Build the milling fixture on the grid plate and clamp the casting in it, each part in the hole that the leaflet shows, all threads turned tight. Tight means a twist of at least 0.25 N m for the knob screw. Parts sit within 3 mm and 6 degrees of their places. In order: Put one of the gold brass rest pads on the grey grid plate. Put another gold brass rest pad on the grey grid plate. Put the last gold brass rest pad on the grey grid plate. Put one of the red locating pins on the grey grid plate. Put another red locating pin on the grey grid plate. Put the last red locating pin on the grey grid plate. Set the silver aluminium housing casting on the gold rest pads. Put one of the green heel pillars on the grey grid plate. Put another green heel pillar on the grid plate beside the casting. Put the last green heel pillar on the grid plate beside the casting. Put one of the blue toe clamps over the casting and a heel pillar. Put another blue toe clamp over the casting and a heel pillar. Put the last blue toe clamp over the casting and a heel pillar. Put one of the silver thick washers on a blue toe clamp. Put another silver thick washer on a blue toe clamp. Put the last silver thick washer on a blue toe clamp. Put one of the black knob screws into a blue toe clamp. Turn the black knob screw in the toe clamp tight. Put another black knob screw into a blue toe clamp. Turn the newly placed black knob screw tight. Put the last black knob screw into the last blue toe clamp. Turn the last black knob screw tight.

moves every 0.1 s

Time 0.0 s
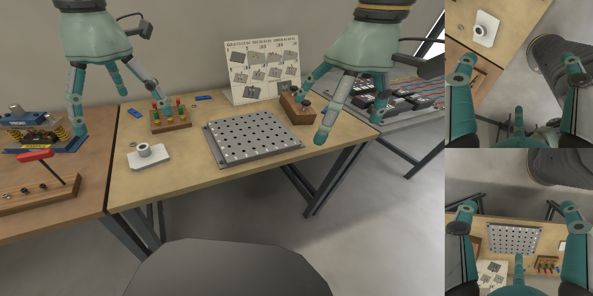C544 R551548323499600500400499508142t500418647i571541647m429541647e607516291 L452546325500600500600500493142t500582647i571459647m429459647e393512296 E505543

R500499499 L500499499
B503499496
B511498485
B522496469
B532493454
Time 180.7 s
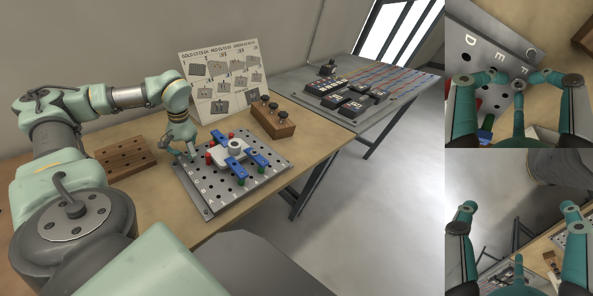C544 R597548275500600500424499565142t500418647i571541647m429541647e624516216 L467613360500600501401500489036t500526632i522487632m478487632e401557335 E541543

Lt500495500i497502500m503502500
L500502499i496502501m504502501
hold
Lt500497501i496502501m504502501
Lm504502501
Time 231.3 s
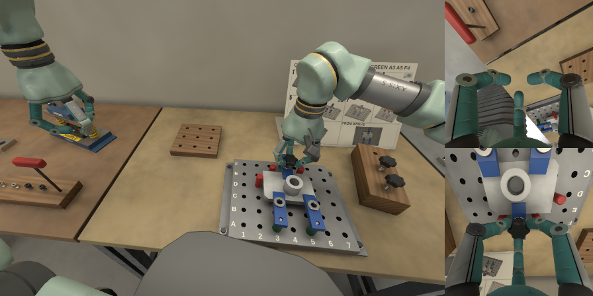C544 R546592335500600499427501568030t500477646i519512646m479511646e603544295 L417566332500600500506500600030t500523633i520488632m480488632e370537289 E515543

R500498499501529500500
hold
R500498499500503500500
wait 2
Rt500509496i488494495m512494495
R500498499500496501500t500501500i499500500m501500500
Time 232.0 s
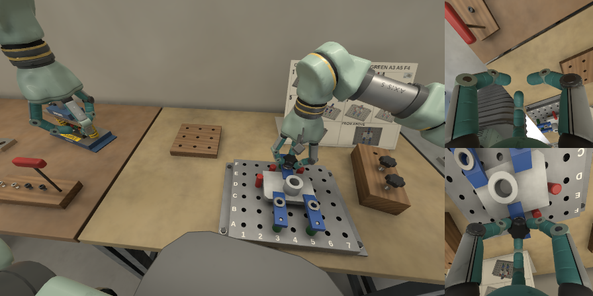C544 R546592335500600500440500580030t500477646i519512646m479511646e602546296 L417566332500600500506500600030t500523633i520488632m480488632e370537289 E515543

R500498499500483501500t500499500i501501500m499501500
R501498499500469500500t500498500i502501500m498501500
R501499499500454500500t500497500i503502500m498502500
R501499499500445500500t500494500i507503500m495504500
R501499499500440500500t500493500i507503500m495505500
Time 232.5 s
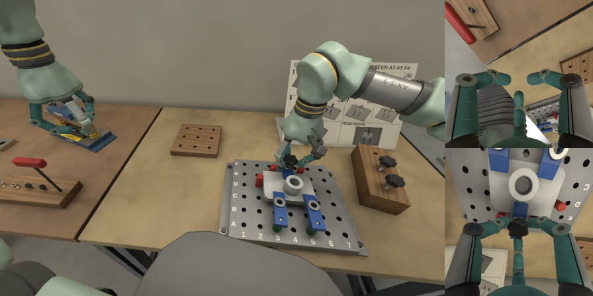C544 R546592335500600500408500539040t500472647i523514646m475513646e603542295 L417566332500600500506500600030t500523633i520488632m480488632e370537289 E515543

R501499499500438500500i505502500m497503500
R501499498499438500500t500498500
R500499498499438500500e499493499
R500499498500438500500t500501500
R500499499500438500500
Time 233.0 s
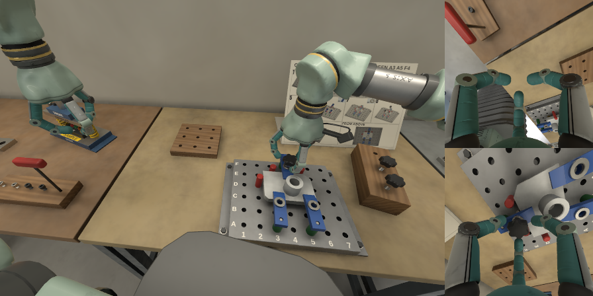C544 R546592335500600500417500444049t500467647i528516646m471516646e603537294 L417566332500600500506500600030t500523633i520488632m480488632e370537289 E515543

R501499499500438500500
R501498499500438500500
R501498498500439501500
R501499498499439501500
R501499499499438500500
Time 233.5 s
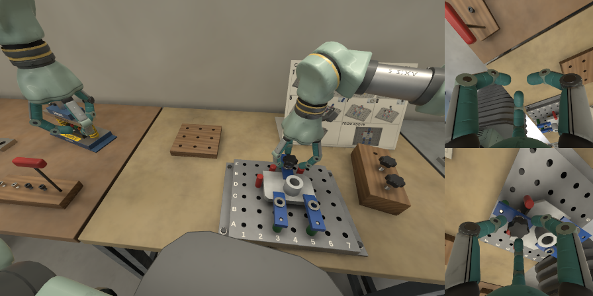C544 R546592335500600500501500400049t500468647i528516646m471516646e603532293 L417566332500600500506500600030t500523633i520488632m480488632e370537289 E515543

R501499499500438500500
R500498499500438500500
R501499498500438500500
R501499498500438500500
R501499499500438501500
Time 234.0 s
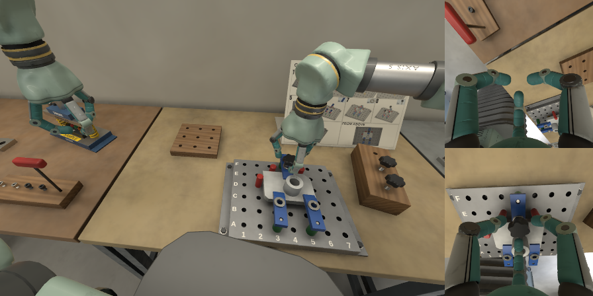C544 R546592335501600500585500447049t500468647i528516646m471516646e601528292 L417566332500600500506500600030t500523633i520488632m480488632e370537289 E515543

R501498499500438501500
R501499499500438500500t500501500
R501499499500439500500t500505499i495497499m505497499
R500499498499439500500t500502500i498499500m502499500
R500499499499438500500t500505499i494497499m506497499
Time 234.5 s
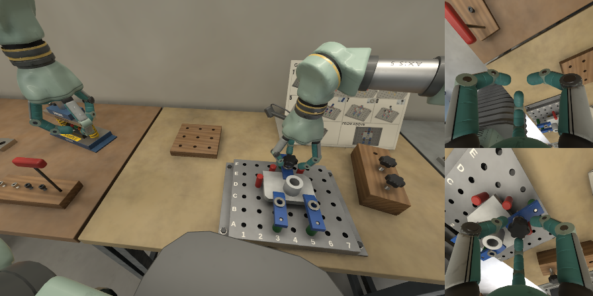C544 R546592335500600500591500542043t500471646i525515646m474515646e601525291 L417566332500600500506500600030t500523633i520488632m480488632e370537289 E515543

R500499499500439500500t500499500i501500500m500501500
R501499499500445500500
R501498498500454500500t500503501i498499501m502499501
R501498498500472500500
hold
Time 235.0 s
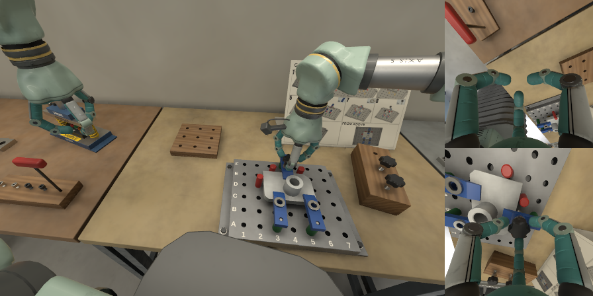C544 R546592335500600500533500594038t500473647i524514647m476514647e600523291 L417566332500600500506500600030t500523633i520488632m480488632e370537289 E515543

R501499499500499500500t500505500i495497500m504497500
R501499499500505500500t500504499i496498499m504498499
R500499499500517500500t500510496i488493495m512493495
R500499499500531500500t500516493i481489490m519489490
R500499499500546500500t500515493
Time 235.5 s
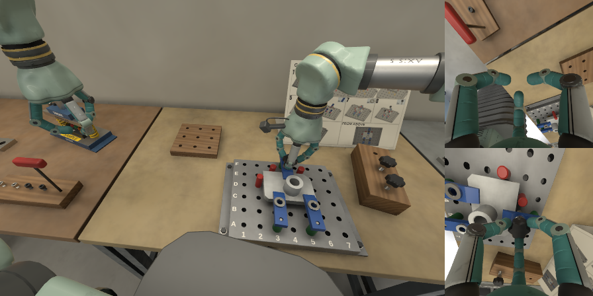C544 R546592335500600500549500587031t500477646i521512646m480513646e600523291 L417566332500600500506500600030t500523633i520488632m480488632e370537289 E515543

R501499499501555500500t500511495i486493493m513491493
R501499499501560500500m512491494
R501498499501561500500
R501498498501562500500i485493493m513491493e502510503
R501499498501562500500
